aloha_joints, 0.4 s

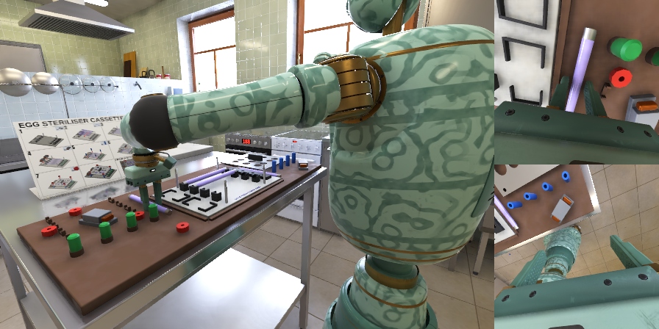R joints 145 54 -126 119 -95 100 -156, 396 -262 241, 0 0 -100, 0 -100 0, 110. L joints 82 60 -85 80 114 -98 59, 516 427 33, 0 0 -100, -16 99 0, 28. Torso joints 338. Base. Camera -160 669 323, 71 -65 -26, -68 -73 -3
[1.432, 1.045, -1.478, 1.392, 1.985, -1.705, 1.034, 0.25, 2.536, 0.949, -2.193, 2.085, -1.657, 1.745, -2.721, 1.00, 0.338, 0.000, 0.000, 0.000]

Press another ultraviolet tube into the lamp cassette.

[1.437, 1.050, -1.475, 1.400, 1.991, -1.711, 1.030, 0.00, 2.536, 0.949, -2.193, 2.085, -1.657, 1.745, -2.721, 1.00, 0.338, 0.000, 0.000, 0.000]
